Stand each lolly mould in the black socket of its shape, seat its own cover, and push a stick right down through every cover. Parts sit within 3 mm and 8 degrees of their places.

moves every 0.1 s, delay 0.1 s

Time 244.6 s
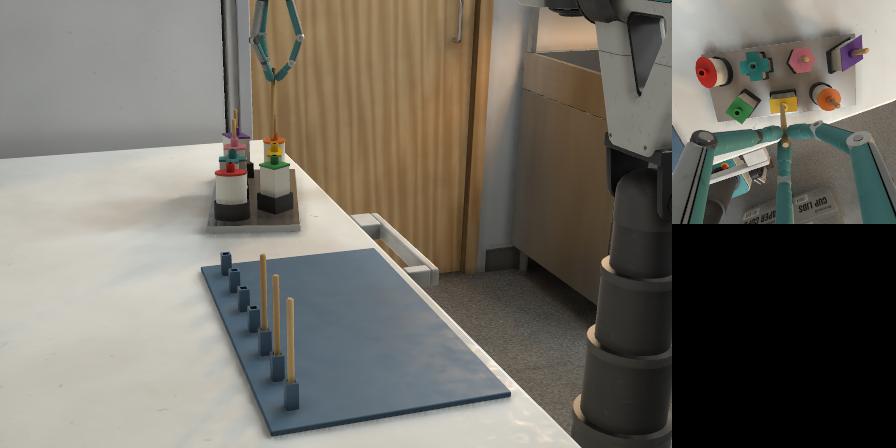C520 R471575671500600500554500584005t500492699i508505700m492505700e553523699

R506502501
R504503500
R502503500t500502500i496499499m504498498
R502504499
R502504499
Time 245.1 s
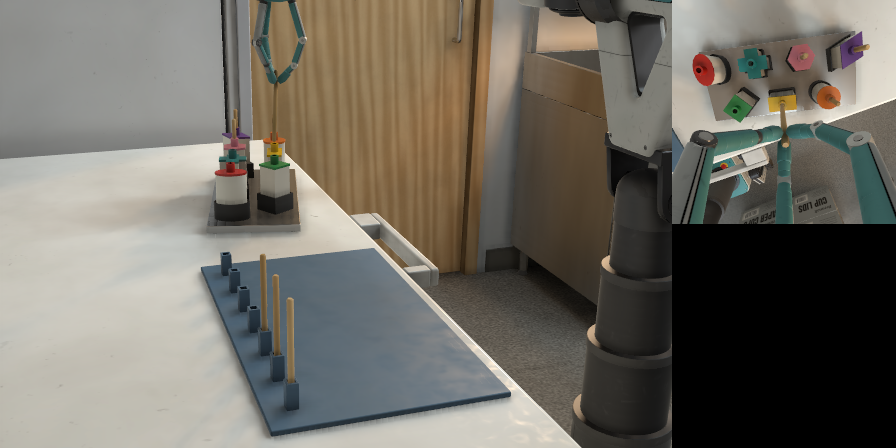C520 R472577672500600500554500584005t500492700i508505700m492505700e555523699

R502505499
hold
R501503499
hold
hold
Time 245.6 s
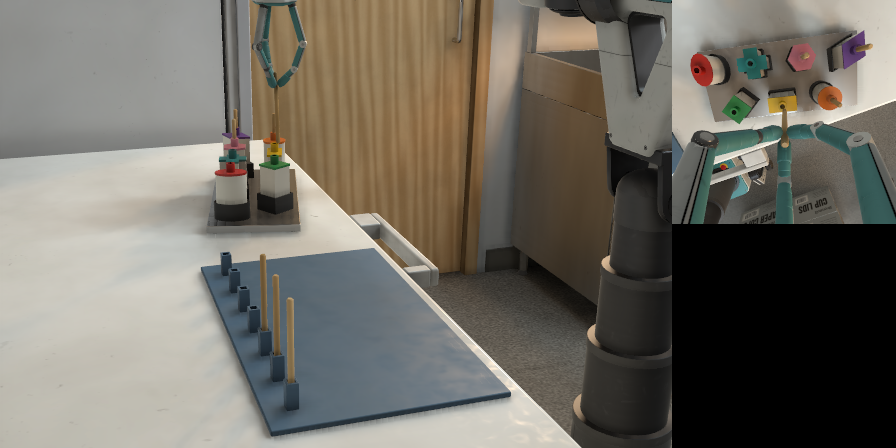C520 R472578672500600500554500584005t500492700i508505700m493505699e555523700

Ri497497498m502498499
hold
R502499500
R502494500
R502490500
R502490499
hold
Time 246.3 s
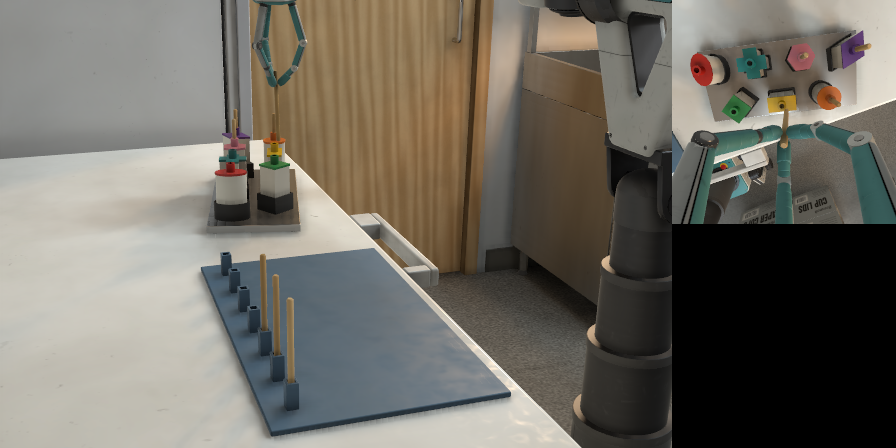C520 R472577672500600500554500584005t500492700i508505699m492504699e555523700

R501495498500500500500
R501497499
hold
hold
R500499497
R497500495
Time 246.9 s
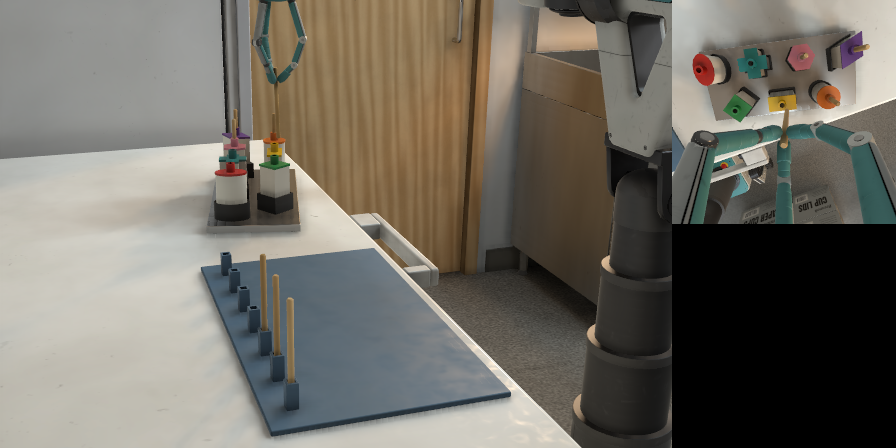C520 R472576672500600500554500584005t500492700i508505699m492504699e555523699

R495500493
R495500493
R497500495t500503499i498497500m502499500
hold
hold
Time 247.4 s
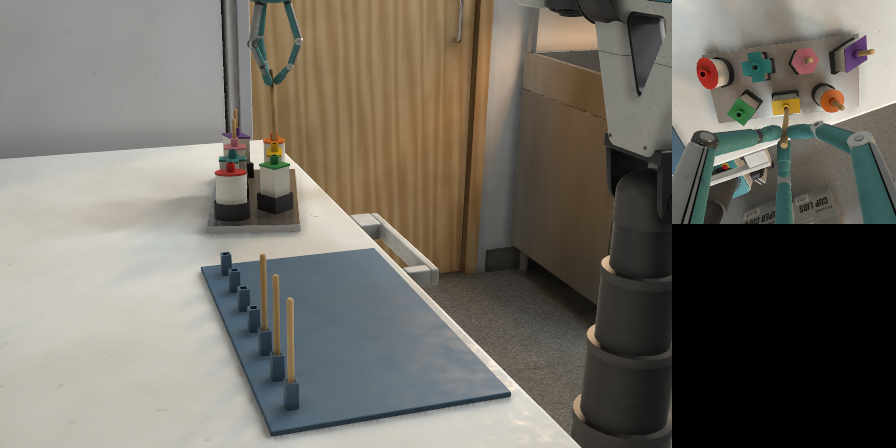C520 R470577670500600500554500584005t500492700i508505699m492504699e552523698

hold
R503498502
R504498504
R505498504
R504499503
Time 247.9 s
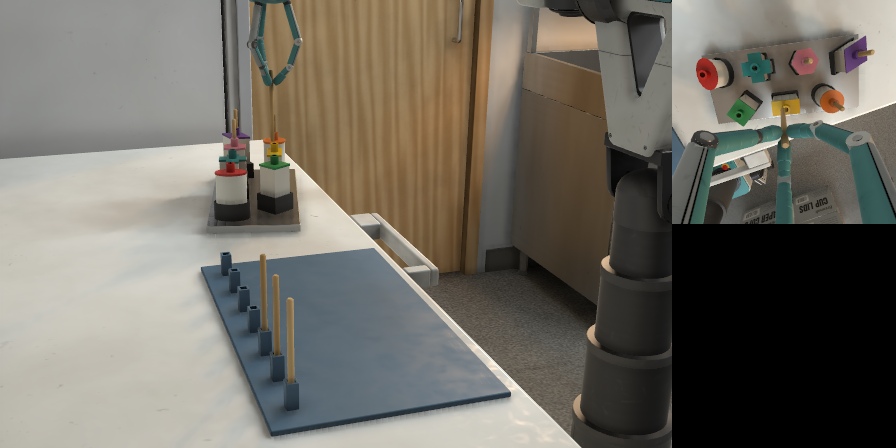C520 R470577671500600500554500584005t500492700i509504700m492505700e553523698

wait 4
R502498500
hold
hold
hold
R501500500
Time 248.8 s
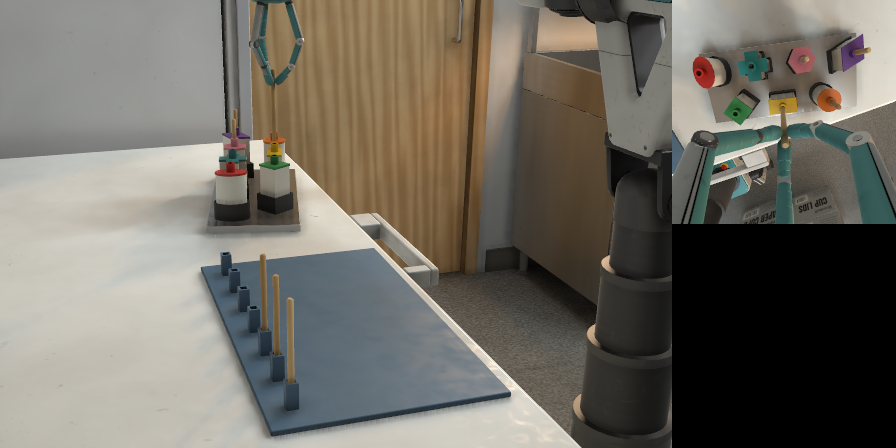C520 R471577672500600500554500584005t500492700i509504700m492505700e554523699

R501502500
R501505500
R502506499
R502505499
Ri496498498
hold
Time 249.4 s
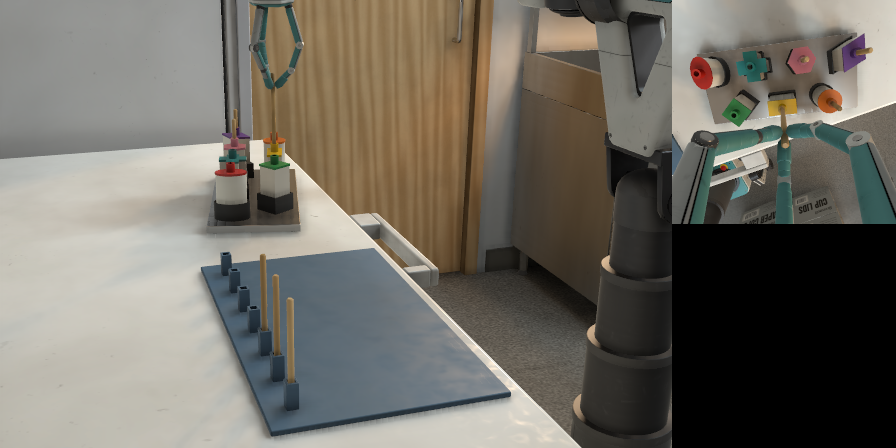C520 R470579672500600500554500584005t500492700i509504700m492505700e554524699

hold
hold
R502509497501500500500
R502521496
R502534496502500500500
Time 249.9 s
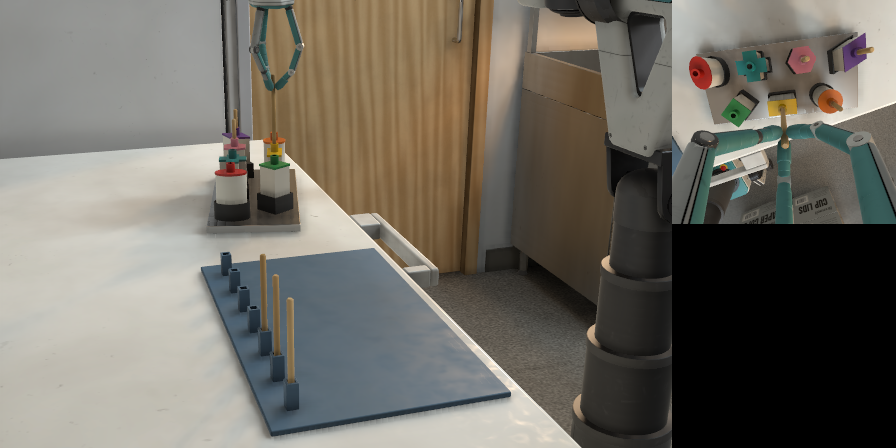C520 R470580672500600500554500584005t500492700i508505699m492505700e554524699

R501543497
R501547498
R502547498
R502538499
R502528499
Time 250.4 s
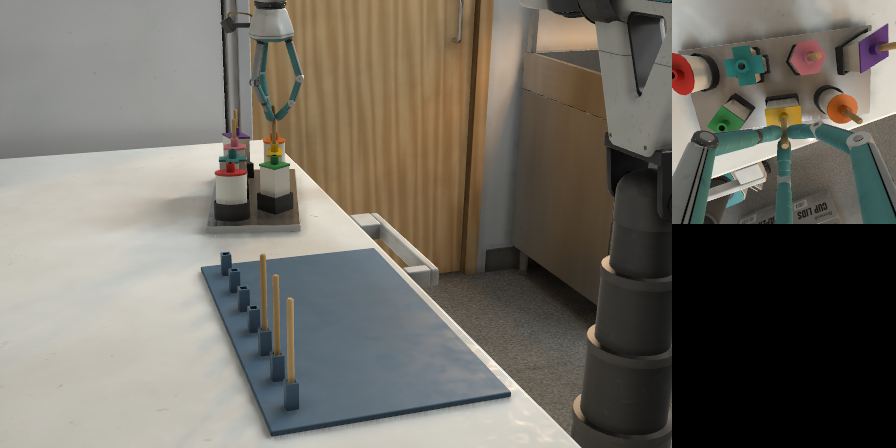C520 R470598671501600502554498584005t500492700i508505699m492505700e555525699

R502516499
Ri498497499m502498499
hold
hold
R501499500
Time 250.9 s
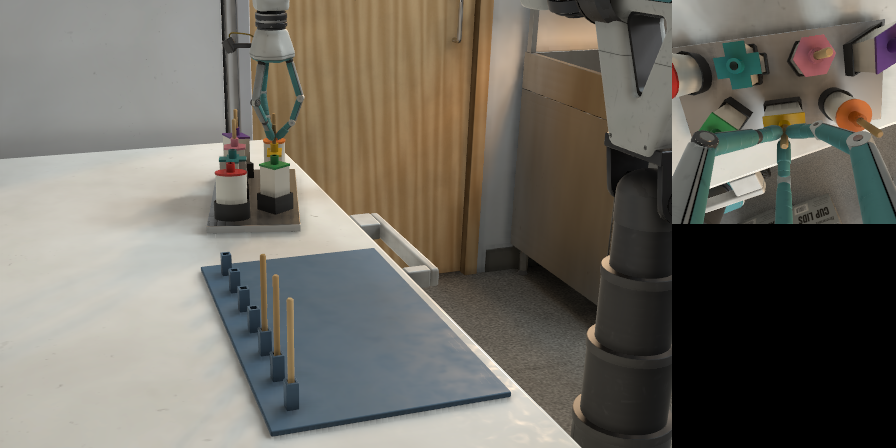C520 R471604671500600502554498584005t500492700i508504699m492504700e555526699

R501499501
hold
Ri498499499
Rt500501500i499500500m501500500
Rt500499500i501500500m499500500
Rt500498500i501500500m499501500
Rt500498500i502501500m498501500
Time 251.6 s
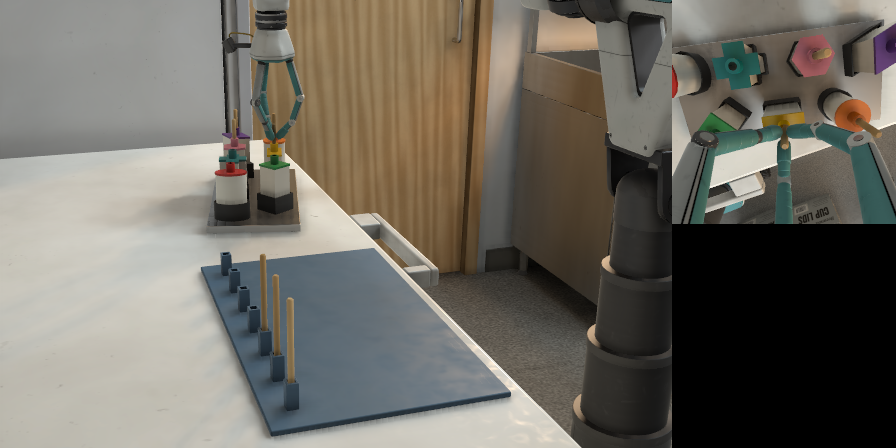C520 R470604671500600502554498584006t500491700i509505700m492505700e555526700

Rt500498500i502501500m498501500
Rt500494500i505503500m495503500
Ri503502500
Ri502502500
hold
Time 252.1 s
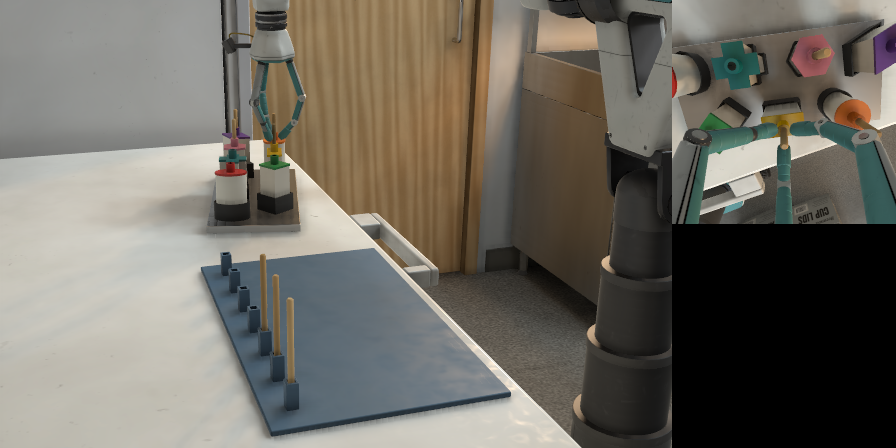C520 R470604671500600502554498584018t500485700i513507700m487507700e555526700

R502496499
R502487499
R502476497
R501466491
R502463482
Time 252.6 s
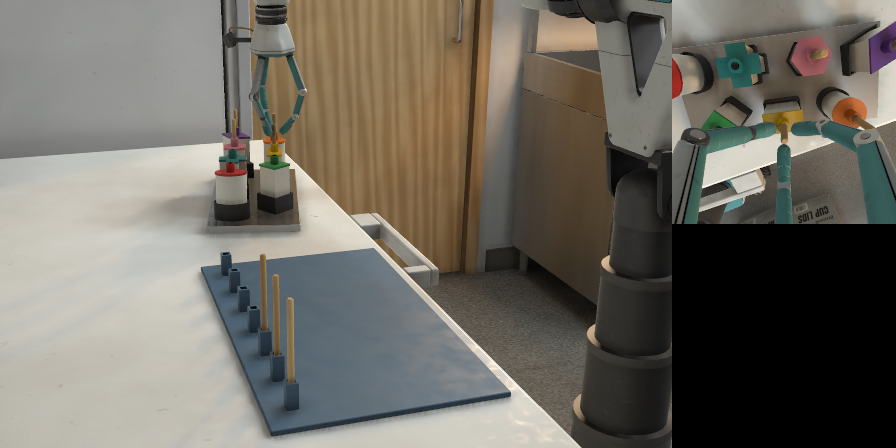C520 R471600671500600502554498584019t500484700i514508700m486508700e555526700

R503468464
R504476446
R504485431
R504491425
R505495423
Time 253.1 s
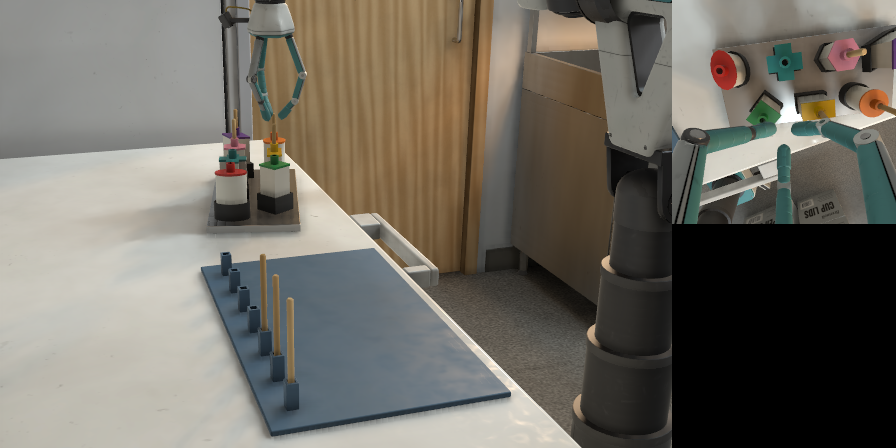C520 R471590651500600502554498584020t500484700i514508700m486508700e547526695

R505497422e465498476
R506497422e464495473
R506497422e464496470
R506498422499500500500
R506498422
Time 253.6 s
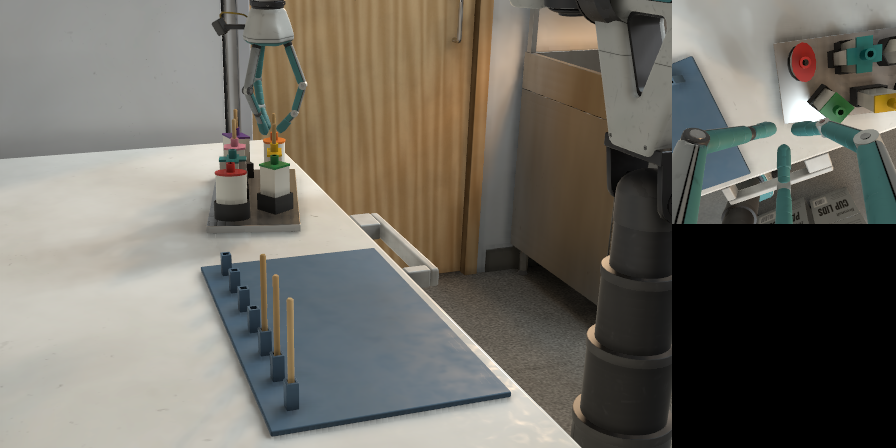C520 R472589624500600502554498584020t500484700i514508700m486508700e535526687

R505499422
R505499422
R506499422
R506498422
R506498422e468501446
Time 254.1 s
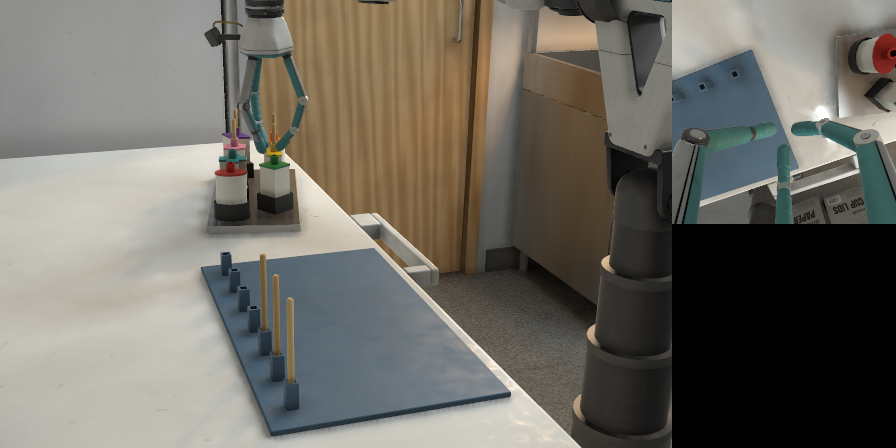C520 R474589590501600502554498584020t500484700i514508700m486508700e517528665

R506498422e471499445
R505498422499500501500
R505498422
R505498422
R506498422499500500500
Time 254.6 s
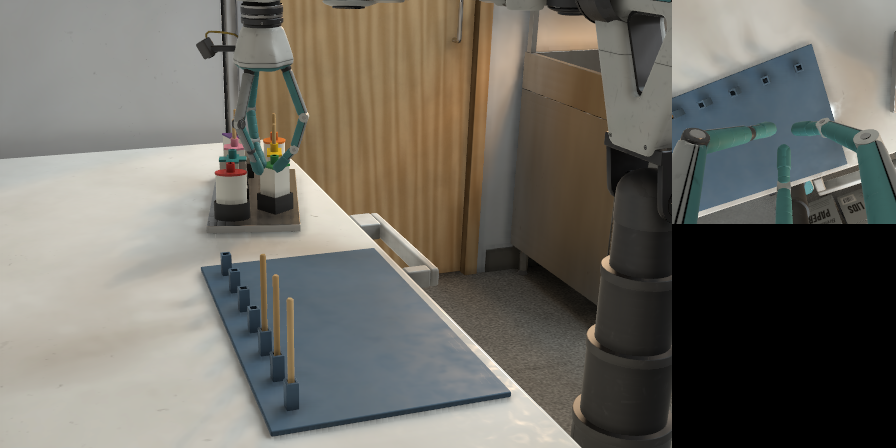C520 R475589563500600501554499584020t500484700i514508700m486508700e508528646

R506498422
R506498422
R506499422499500501500
R506500423
R506504425
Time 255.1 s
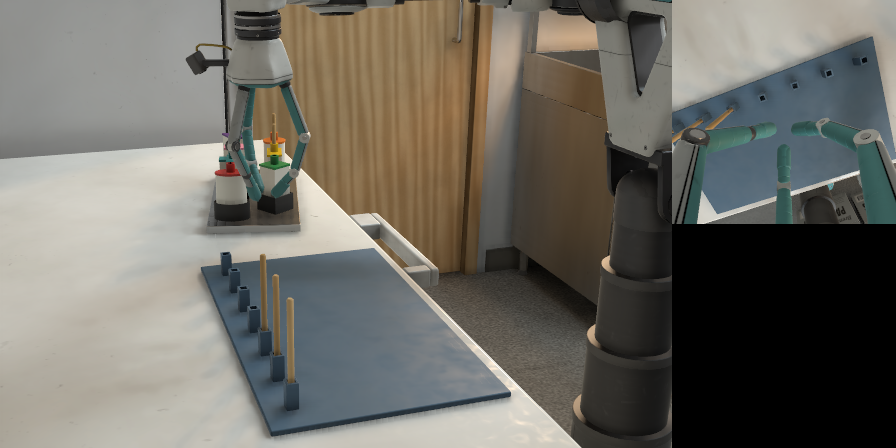C520 R476589532501600501554499584020t500484700i514508700m486508700e502527619

R505509431499500501500
R505514446
R504517464
R502513481
hold
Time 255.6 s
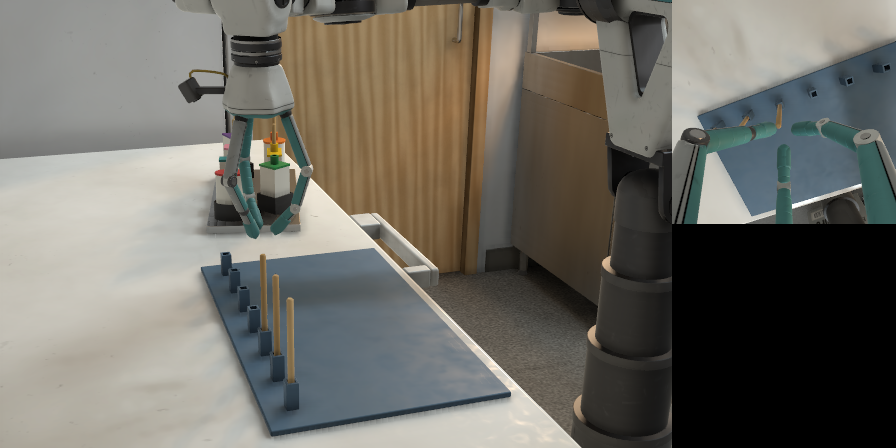C520 R478594510501600501554499584020t500484700i514508700m486508700e504528595

hold
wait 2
R502499500
hold
R502502500
R503509500
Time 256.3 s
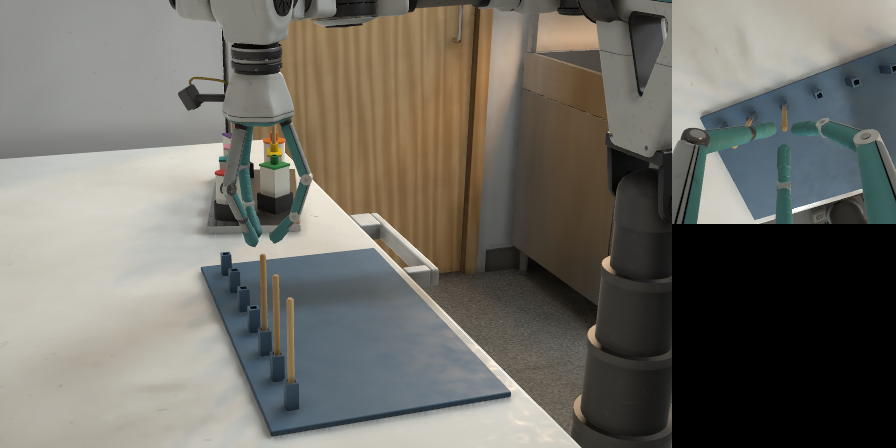C520 R478595509500600500554500584020t500484700i514508700m486508700e504529594

R503516500
R503522500
R502523499
R502521499
R501516499
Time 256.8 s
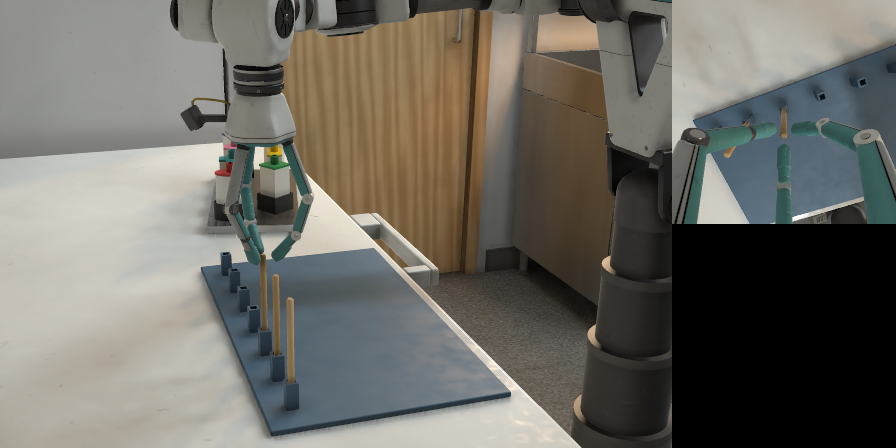C520 R478603509500600500554500584020t500484700i514508700m486508700e504533594

hold
hold
hold
Rt500506500i496497500m505497500
R502499500
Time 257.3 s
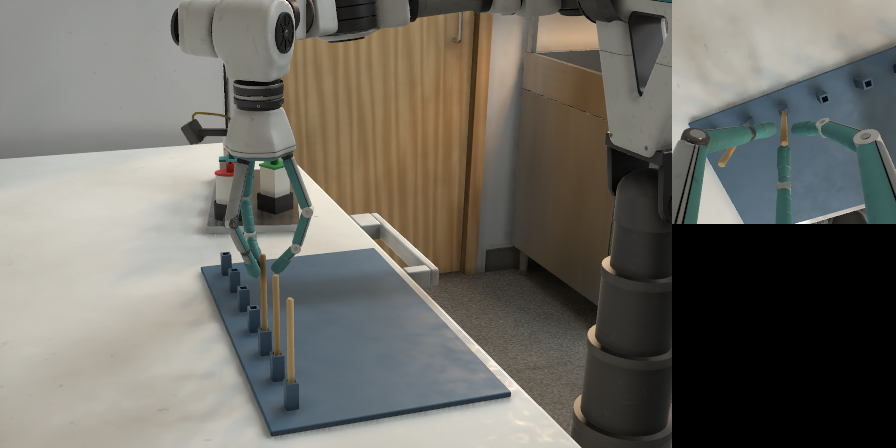C520 R478606509500600500554500584017t500485700i513507700m487507700e504534594

Rt500506500i496497500m505497500
Rt500506500i495498500m505497500
Rt500506500i495498500m505497500
Rt500502499i498499499m502499499
Rt500503498i497498498m504498498
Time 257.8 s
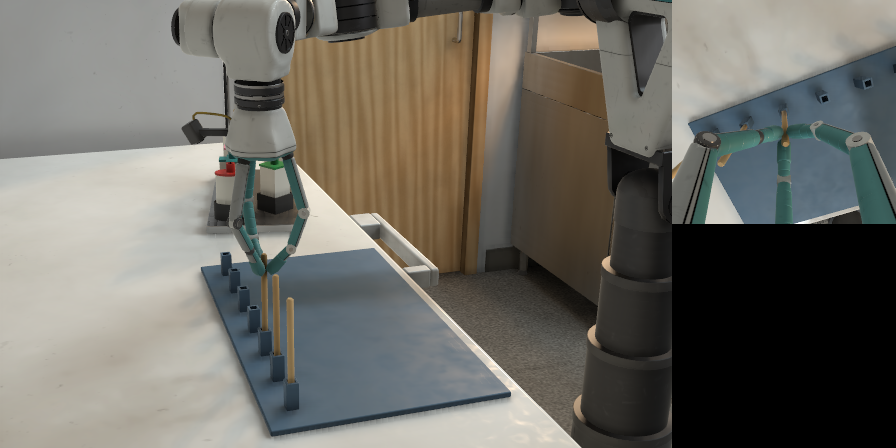C520 R478606509500600500554500584005t500493701i508505700m492505701e504534594

hold
R501494499
R502484499t500502499
R501471500
R501461502
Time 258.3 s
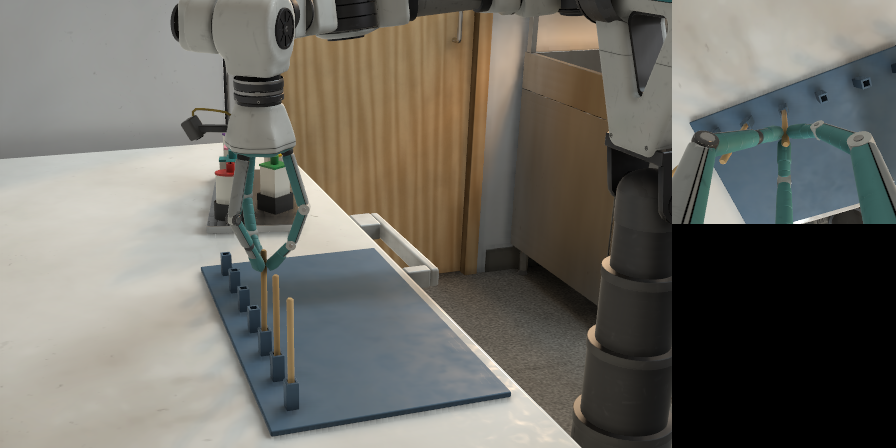C520 R478603509500600500554500584005t500492700i509505700m492505700e504534594

R499458514
R496459530
R493466548
R490473562
R489480569
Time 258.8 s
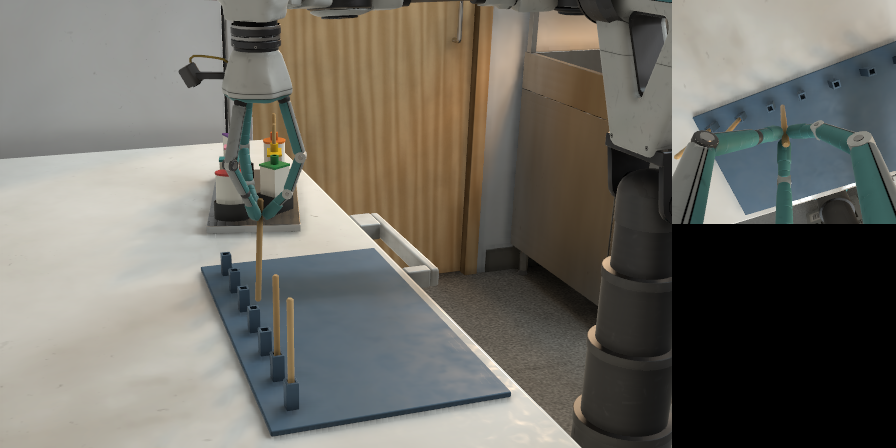C520 R476589518500600500554501584005t500492699i509505699m492505700e503527601

R489485572
R489487572
R489488573
R489488573
R489488573
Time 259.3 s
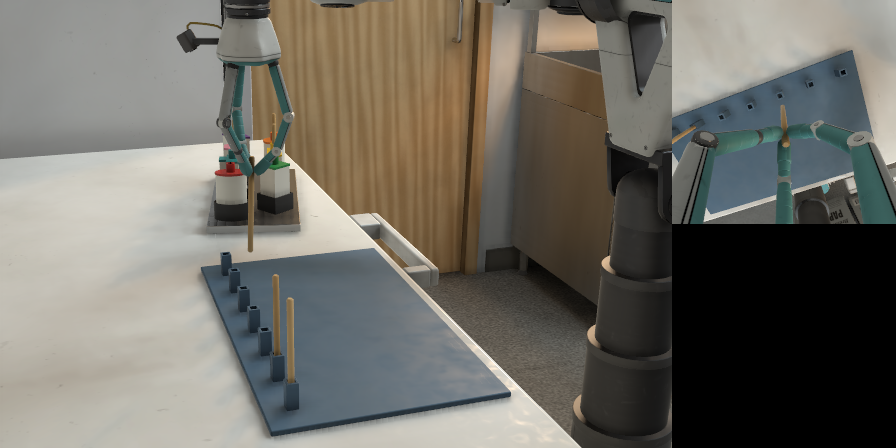C520 R471583550500600499554501584005t500492699i509505699m492505700e504525631

R489488573
R489489573
R489489573
R489489573
R489488572
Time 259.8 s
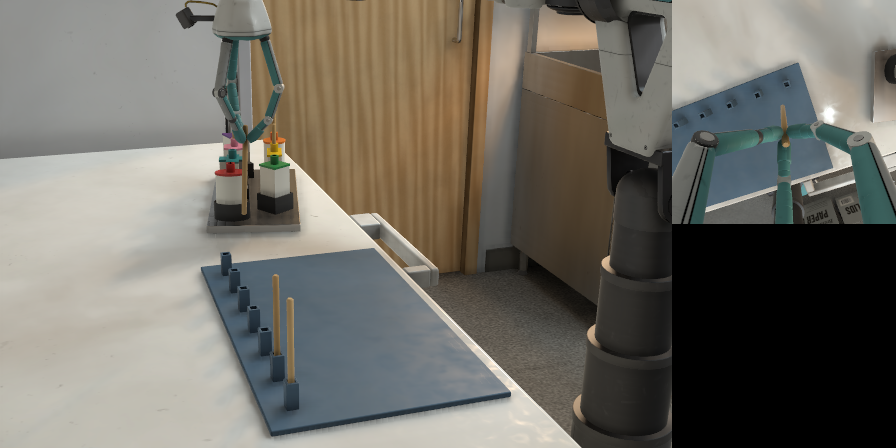C520 R466579579500600499554501584005t500492699i509505699m492505700e511524654

R488488573
R489488573
R489489573
R489489573
R488489573
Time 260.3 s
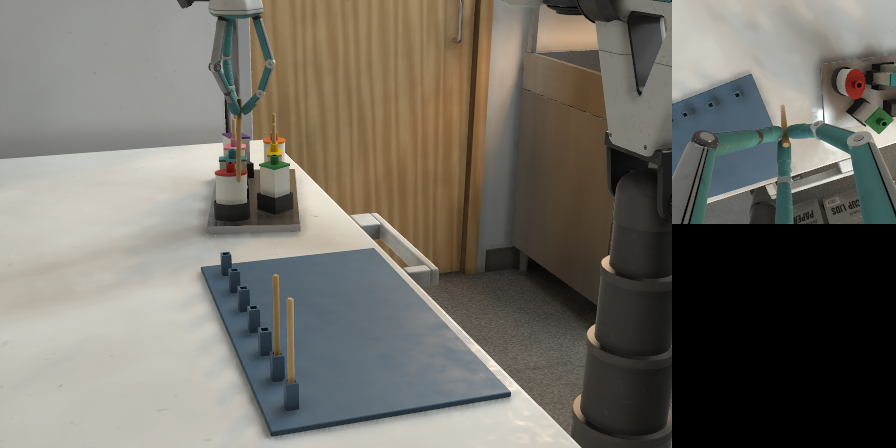C520 R461575605500600499554501584005t500492699i509505699m492505700e519523668

R488488573
R489488573
R489489572
R489490573e521495520
R489494571e518495517
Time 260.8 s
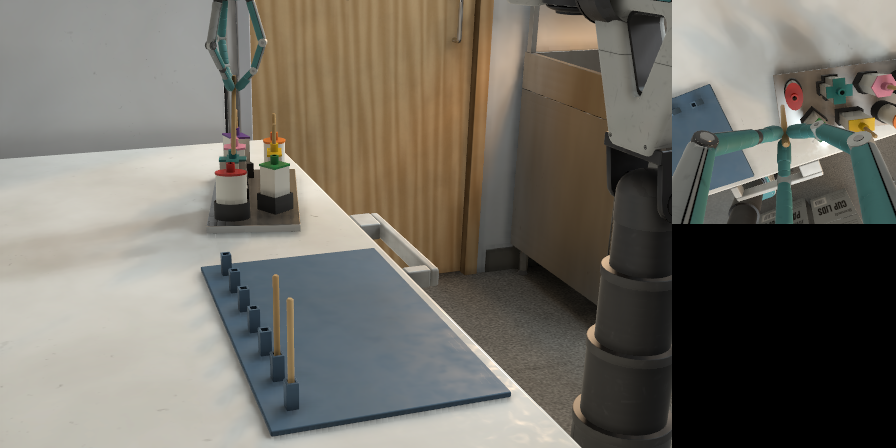C520 R455571637500600499554500584005t500492699i509505699m492505700e529522681

R490499569
R492507557
R495513541
R498514523
R500510510
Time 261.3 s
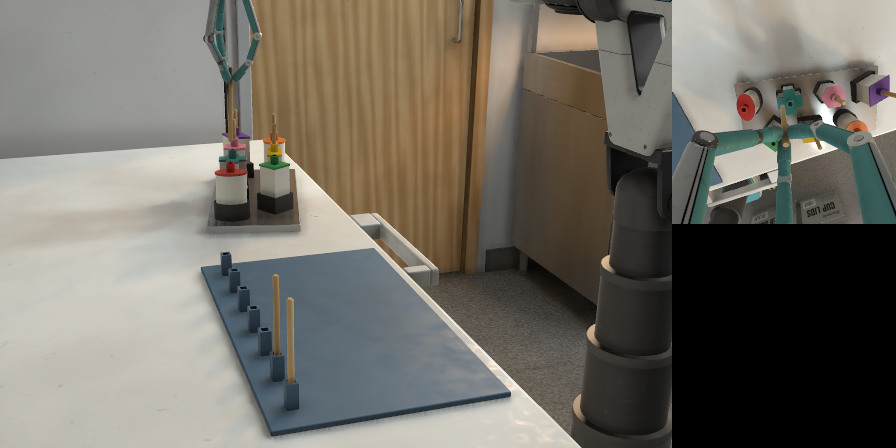C520 R452574658500600499554500584005t500492699i509505699m492505700e534522686

hold
hold
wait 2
R503500500
R505501501
R505502502
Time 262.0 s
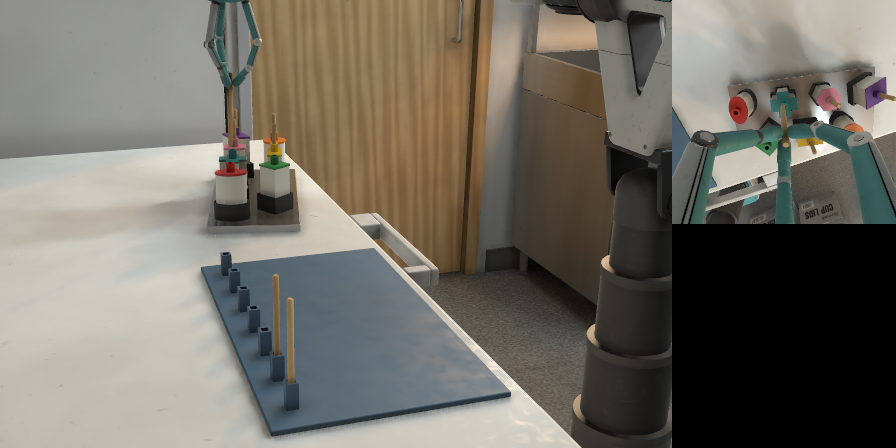C520 R452576659500600500554500584005t500492699i509505699m492505700e535522686

R504502501
R502503500
R502503499
R502505499
R502505499
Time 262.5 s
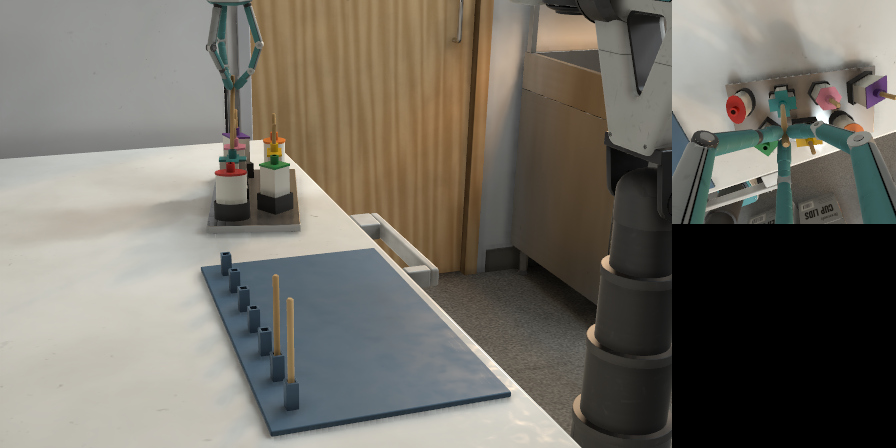C520 R452577659500600500554500584005t500492699i509505699m492505700e536523687

R502504499
hold
hold
hold
hold
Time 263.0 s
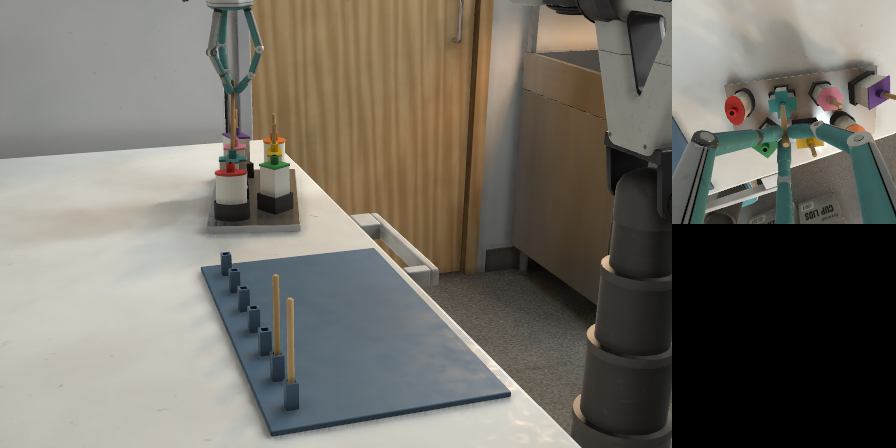C520 R452579659500600500554500584005t500492699i509505699m492505700e536523687

R500509498501500499500
R498521496502500497500
R497535495503500497500
R497543495502500497500
R499547497
R501546499
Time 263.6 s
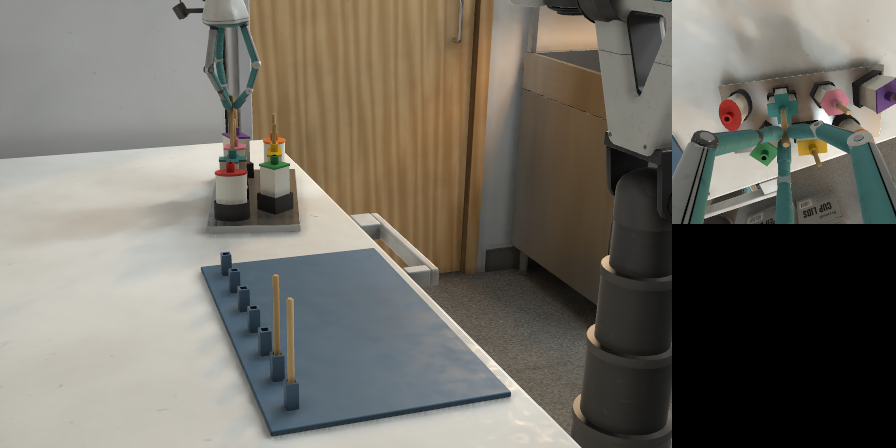C520 R451588659503600502554496584005t500492699i509505699m492505700e534525685

R502538499
R502528499
R502516499
hold
hold
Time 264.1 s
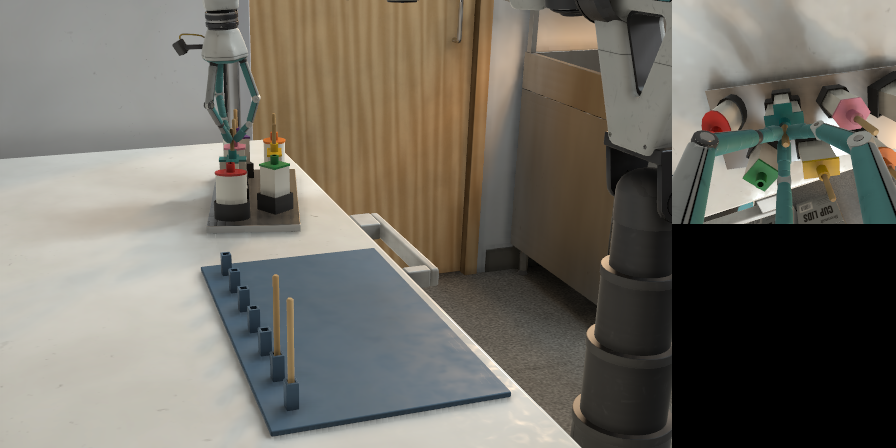C520 R451603658504600502554496584005t500492699i509505699m492505700e534529685

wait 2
Rt500501500i498498499m503498499
Ri499499500m501499500
Rt500499500i500501500m499500500
Rt500499500i501501500m499501500
Rt500498500i502501500m498501500
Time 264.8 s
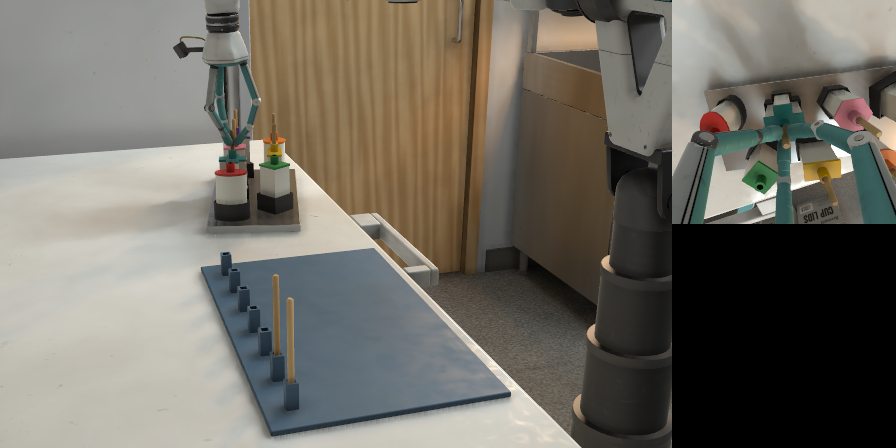C520 R451603658504600502554496584007t500492700i509505700m491505700e534529685

Rt500497500i502501500m498502500
Rt500494500i505503500m495503500
Ri503502500
Rt500496500
hold
R501496499
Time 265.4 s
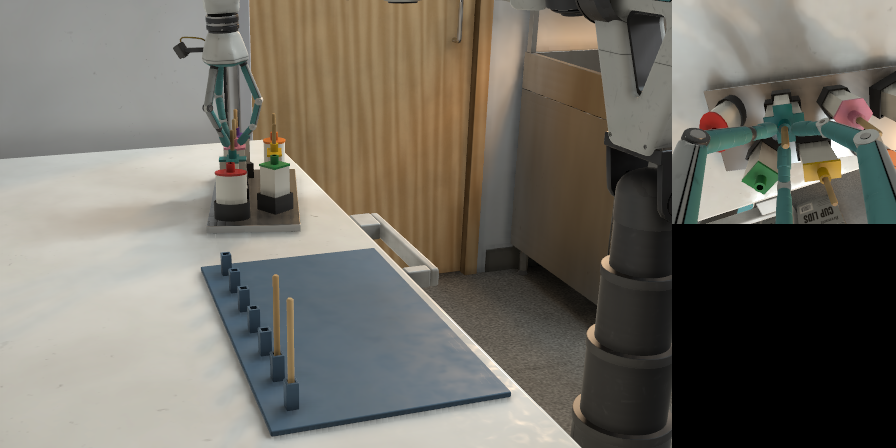C520 R451604658504600502554496584019t500484700i514508700m486508700e534529685

R501487499
R501477498
R502468492
R505465483
R508469464
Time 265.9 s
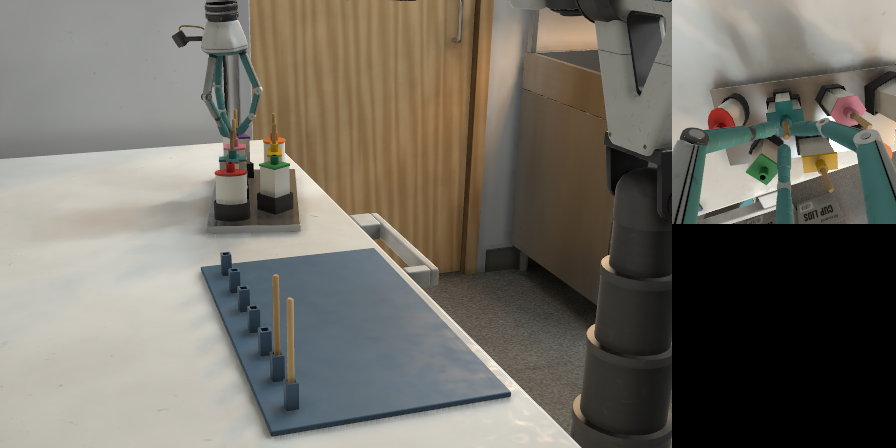C520 R451596657504600502554496584020t500484700i514508700m486508700e533527685

R511476447e488494489
R514485434
R515491428
R516495427500500500500
R516497426
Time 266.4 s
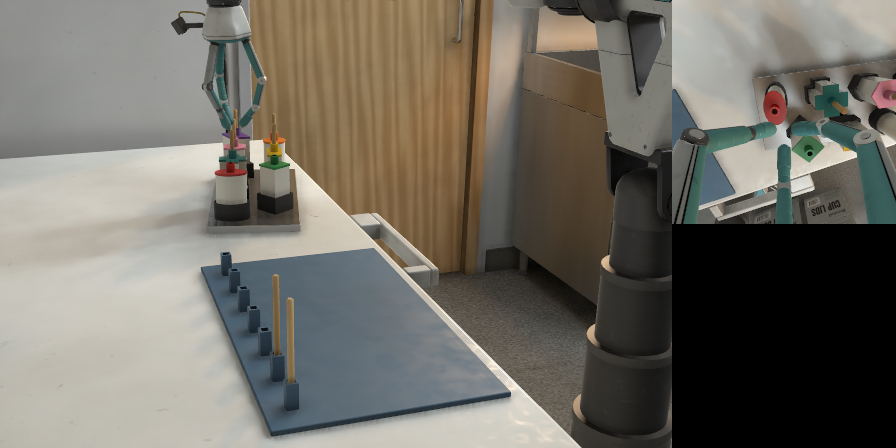C520 R455590636504600503554496584020t500484700i514508700m486508700e529526681

R517498426
R517498426499500501500
R517498426
R516498426e476501466
R516498425e476500463
